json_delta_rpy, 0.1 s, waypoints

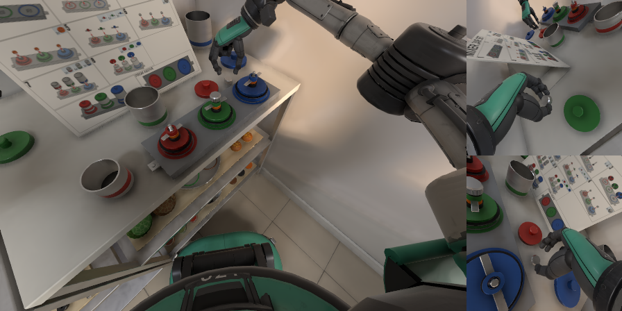R 669 -71 48, -1 1 -100, 18 98 1, 37, tips 15 21 125, 24 73 125, 7 73 125, -10 40 66, -21 39 60. L 517 481 97, 5 0 -100, -43 90 -2, 19, tips 15 -31 124, 24 -65 125, 6 -65 125, -10 -43 56, -22 -41 51. Base. Camera 183 -11 350, 48 -10 -87, -14 -99 4

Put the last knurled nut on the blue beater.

{"right": {"position": {"x": 0.0, "y": -0.2, "z": 0.9}, "rotation": {"roll": 0.0, "pitch": -0.4, "yaw": -0.6}, "grip": 0.38, "thumb": {"thumb_x": 0.1, "thumb_y": -0.2, "thumb_z": 0.0}, "index": {"index_x": 0.0, "index_y": -0.8, "index_z": 0.0}, "middle": {"middle_x": -0.1, "middle_y": -1.0, "middle_z": 0.0}, "ring": {"ring_x": 0.0, "ring_y": 0.0, "ring_z": 0.1}, "little": {"little_x": 0.2, "little_y": 0.0, "little_z": 0.0}}, "left": {"position": {"x": -41.4, "y": -44.8, "z": 11.5}, "rotation": {"roll": -0.5, "pitch": 1.0, "yaw": -1.2}, "grip": 0.05, "thumb": {"thumb_x": 0.9, "thumb_y": -14.1, "thumb_z": -4.6}, "index": {"index_x": -1.0, "index_y": 6.2, "index_z": -1.8}, "middle": {"middle_x": 0.7, "middle_y": 7.0, "middle_z": -2.9}, "ring": {"ring_x": -0.2, "ring_y": -0.5, "ring_z": -0.1}, "little": {"little_x": 0.7, "little_y": 0.8, "little_z": 0.5}}, "base": {"forward": -0.6, "left": 0.3, "turn_left": 0.0}}
